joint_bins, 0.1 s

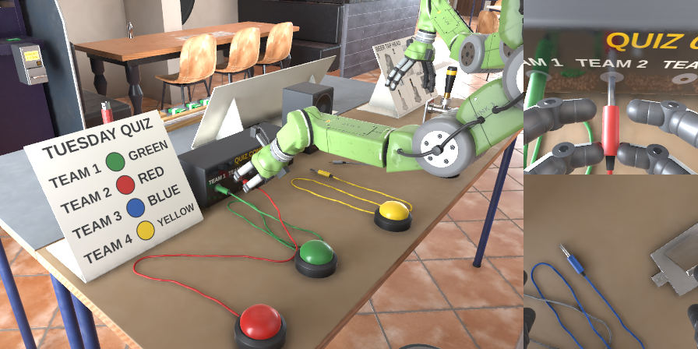R joints 43 6 55 53 135 137 -147, 469 -513 185, 15 3 -99, -57 -81 -11, 126, tips 18 -74 147, 18 74 147, -18 74 147, -18 -74 147. L joints -4 -30 59 59 10 -53 109, 577 173 51, 67 0 -74, 0 -100 0, 20, tips 18 18 131, 18 -18 131, -18 -12 131, -18 12 131. Torso joints 781. Base. Camera -78 876 546, 59 -68 -44, -75 -66 0

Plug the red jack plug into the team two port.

128 128 128 128 128 128 128 255 128 128 128 128 128 128 128 128 128 128 128 128 128 133 127 125 128 128 128 41 128 128 128 128 128 128 128 128 128 128 128 128 128 128 128 128
